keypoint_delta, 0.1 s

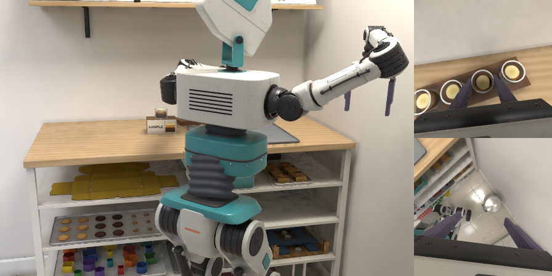R 570 326 1556, 0 100 0, 84 0 -55, 128. L 54 510 2342, -12 86 50, 97 0 23, 59. Base. Camera 560, 0 27 96, 100 -1 0

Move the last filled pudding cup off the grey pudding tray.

R500500500 L500503499490498499506498503 B500500500
